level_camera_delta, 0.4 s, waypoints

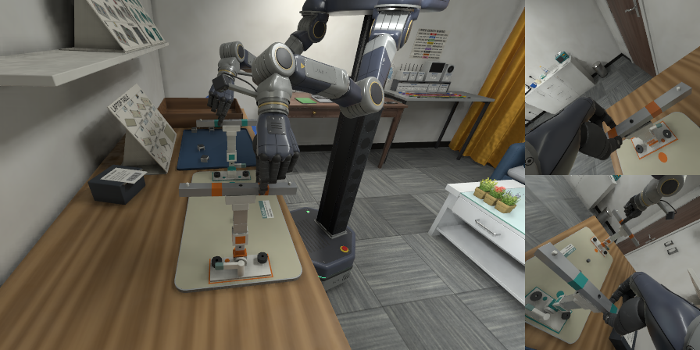R -130 259 791, -29 96 -6, 13 -3 -99, 5, tips 15 32 124, 16 59 125, 6 45 63, -10 43 56, -22 42 51. L 12 259 401, -8 100 -1, -17 0 98, 5, tips 16 -32 124, 16 -60 125, 7 -45 63, -10 -43 56, -22 -42 51. Base. Camera 1298, 3 51 86, 100 -5 0

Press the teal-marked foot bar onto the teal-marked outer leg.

R501504500500500503495t505532486i506471485m500499500r500500500l501500501 L500503499501500497495t503470486i507532483m500500500r500500500l500500500
